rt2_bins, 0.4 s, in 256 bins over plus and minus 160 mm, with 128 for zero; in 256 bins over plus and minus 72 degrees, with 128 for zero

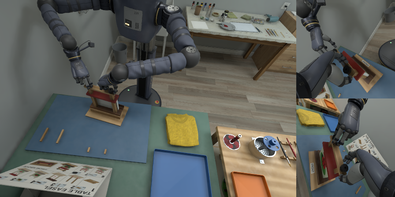R 537 -59 297, 0 -1 -100, 57 82 -1, 44, tips 15 17 124, 24 76 126, 6 76 125, -10 40 63, -22 40 58. L 517 79 296, 0 0 -100, 13 99 0, 43, tips 15 -18 124, 24 -76 125, 6 -76 125, -10 -41 64, -21 -39 58. Base. Camera 920 458 922, -57 -22 -80, -43 90 6

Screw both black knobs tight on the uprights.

0 128 128 128 128 128 180 139 128 128 128 128 128 128 128 128 128 128 128 130 128 128 129 128 128 127 128 128 180 140 128 128 128 128 128 128 128 128 128 128 129 129 128 128 129 128 128 128
